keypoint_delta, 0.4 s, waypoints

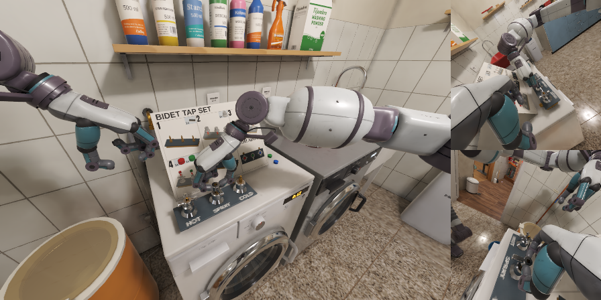R -31 336 331, 0 100 -2, -94 0 -34, 7, tips 24 38 133, 27 76 135, 8 55 79. L -232 216 290, -1 100 0, -89 0 -46, 28, tips 24 -24 133, 25 -92 135, 9 -54 93. Base. Head -8 31. Camera 414, 0 52 85, 100 0 0

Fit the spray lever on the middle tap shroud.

R501517499492501498506501503t502510496i502490496m500500500 L500500500496500497504500501t500500500i500500501m500500500 B500500500 E500500
